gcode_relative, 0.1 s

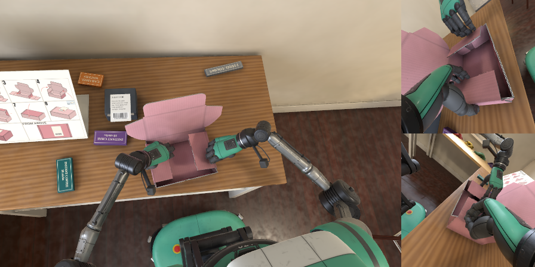R 397 -53 88, -7 13 -99, -1 99 13, 0, tips 17 55 114, 21 61 122, 5 60 121, -12 61 120, -28 67 109. L 438 161 67, 7 5 -100, -35 94 2, 76, tips 14 -3 124, 22 -90 125, 4 -99 125, -12 -93 121, -28 -91 109. Base. Camera 203 191 1105, 28 -19 -94, -23 -97 13

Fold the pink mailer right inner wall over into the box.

T1 G91 G1 X-0.4 Y0.0 Z3.9
T1 M100 (thumb) -0.2 -3.7 0.9
T1 M100 (index) 0.0 2.0 1.0
T1 M100 (middle) 0.1 1.2 0.2
T2 G91 G1 X0.0 Y0.0 Z0.0 A0.0 B0.0 C0.0 S73.2
